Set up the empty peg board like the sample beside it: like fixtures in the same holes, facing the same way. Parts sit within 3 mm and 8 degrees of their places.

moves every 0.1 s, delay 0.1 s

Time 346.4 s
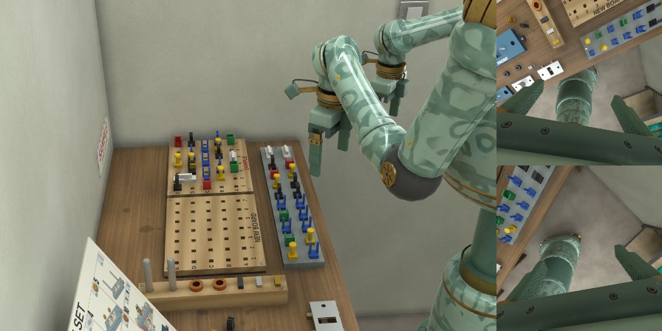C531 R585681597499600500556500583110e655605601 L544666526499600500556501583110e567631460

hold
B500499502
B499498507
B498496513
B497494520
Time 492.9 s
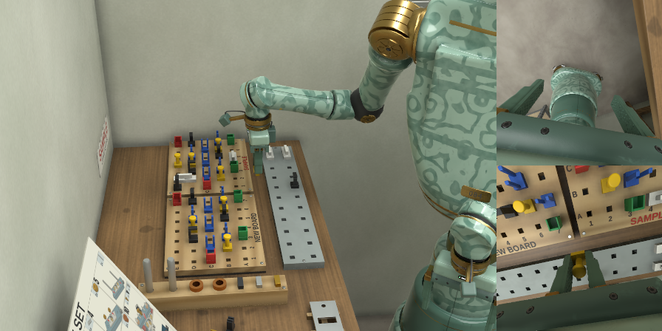C531 R504722603501600499492501600021e570680618 L604723474501600499415501552110e668689500

R449499456e446499473
R449500457e448496469
R449500456e450493465
R449499455e451489462
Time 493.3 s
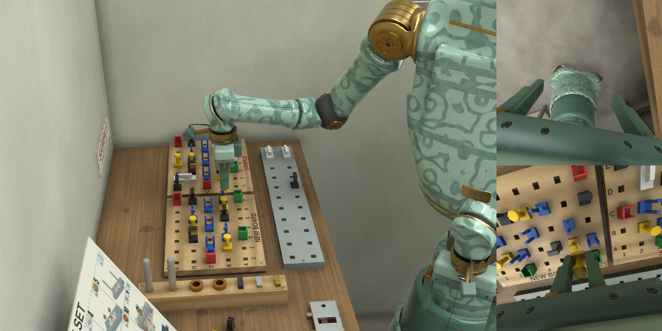C531 R483722585502600500492501600021e547678605 L604723474500600499415501552110e668689500

R452501458
R457504462
R467509471
R478514480
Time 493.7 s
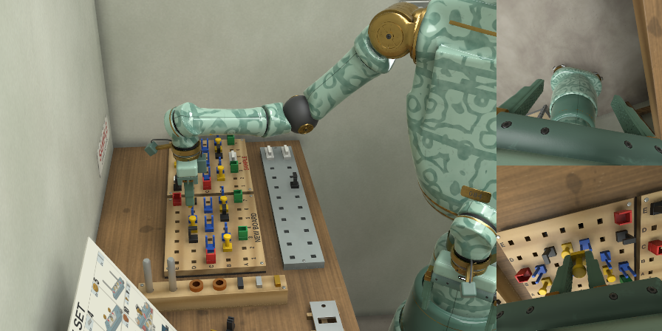C531 R464723568502600500492500600021e530671590 L604723474501600499415501552110e668689500

R488520488
R496524494
R500522498
R501514499
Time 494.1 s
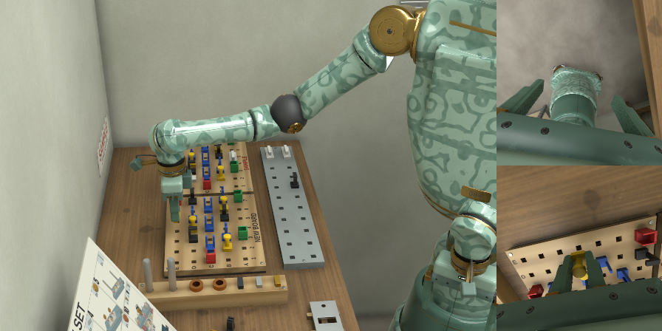C531 R459731564501600500492500600021e527669586 L604723474501600500415501552110e668689500

R501507500
hold
R501501500
hold
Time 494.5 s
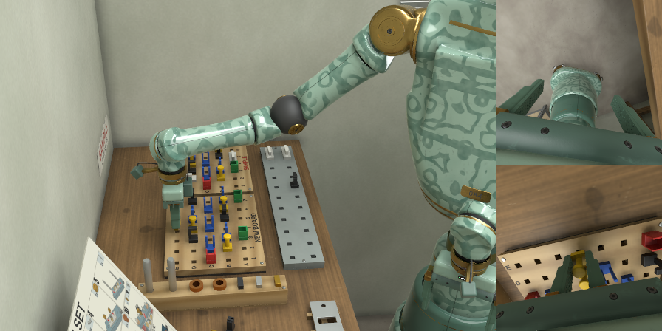C531 R459734564501600499492501600021e527669586 L604723474501600500415501552110e668689500

hold
R501500500
R501501500500500499500
R501502500
R500503500
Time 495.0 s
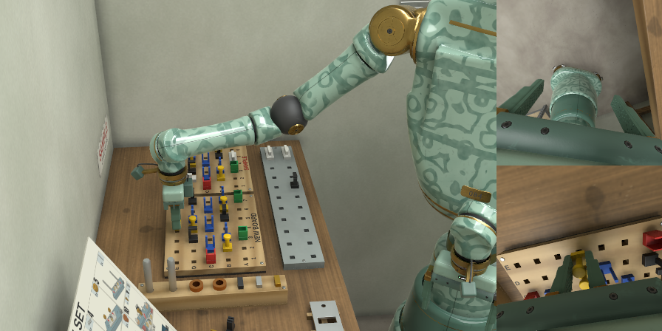C531 R459735564502600499492501600021e527669585 L604723474501600500415501552110e668689500

R501504500
R501503500
R501503501
R501505500
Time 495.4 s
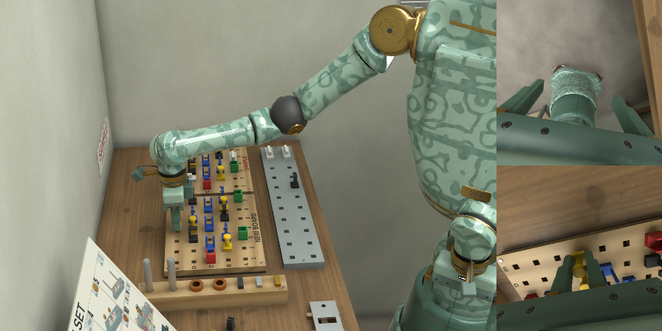C531 R459736564501600499492501600021e527669585 L604723474500600500415501552110e668689500

R501506500
R500505500
R500505500
R500504500
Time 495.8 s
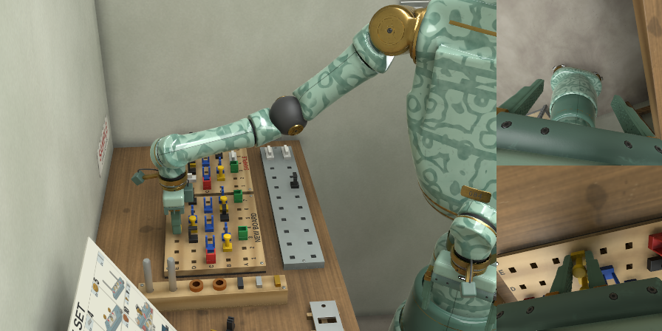C531 R459739564502600499492501600021e527669584 L604723474501600500415501552110e668689500

hold
hold
R500501500500500500510
R500501500500500500506
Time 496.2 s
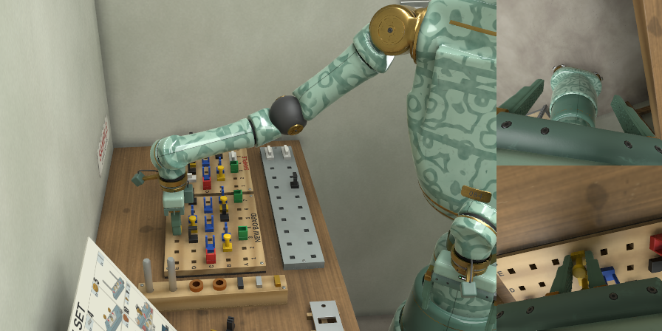C531 R459739564502600499492501600031e527669584 L604723474500600500415501552110e668689500

hold
hold
R501498500
R500491500
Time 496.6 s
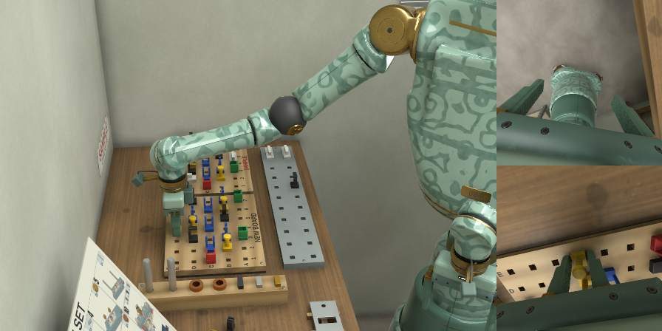C531 R459739564502600499492501600027e527669584 L604723474501600500415501552110e668689500

R500482500500500501500
R500472500
R501468501500501500507
R503473506500503500500
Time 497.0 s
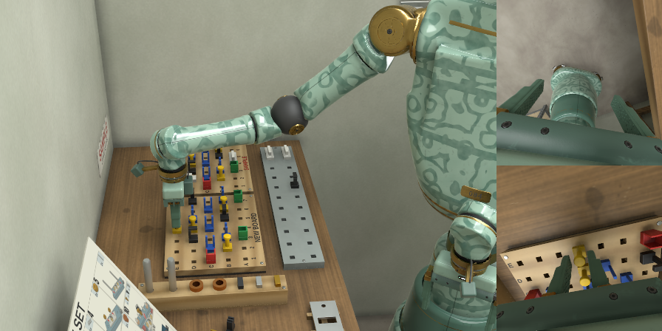C531 R459729564501600499493501600034e528669587 L604723474501600500415501552110e668689500

R508483513500506500500
R517493525500512499500
R524498537500517499500
R531500548500522500500
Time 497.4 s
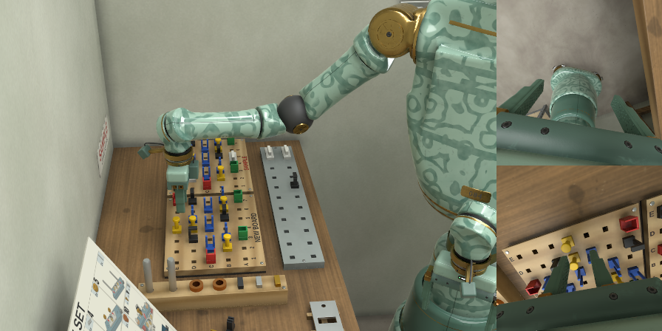C531 R465724573501600499508501600034e534673595 L604723474501600500415501552110e668689500

R535500554500526500500
R536500557500527499500
R536500557500527499500e538511523
R536501557501528499500
